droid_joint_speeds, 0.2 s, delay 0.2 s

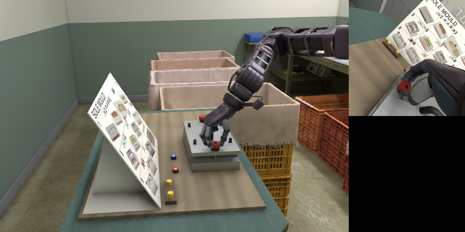R joints 85 50 -108 124 40 -54 67, 453 -89 94, 0 1 -100, 90 44 1, 20, tips 9 23 104, 19 54 105, 4 57 105, -9 35 47, -18 35 43. Torso joints 665. Base. Camera 367 758 483, 22 -91 -34, -97 -23 -2

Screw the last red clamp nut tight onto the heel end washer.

[-0.09, -0.14, 0.11, 0.08, -0.14, -0.59, 0.57, 0.94, 0.000, 0.000, 0.000, 0.000, 0.000, 0.000, 0.000, 0.000, 0.000, 0.000, 0.000, 0.000, 0.000, 0.000, 0.000, 0.000, 0.000, 0.000, 0.00]
